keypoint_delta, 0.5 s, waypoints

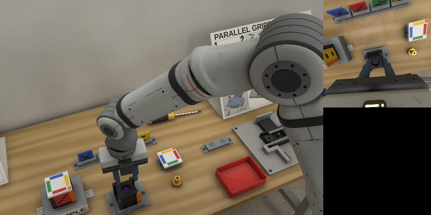R -91 695 454, 1 100 0, 96 -1 28, 35. Camera 1584, 0 69 72, 100 0 0

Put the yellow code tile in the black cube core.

R516493599519499530482500463
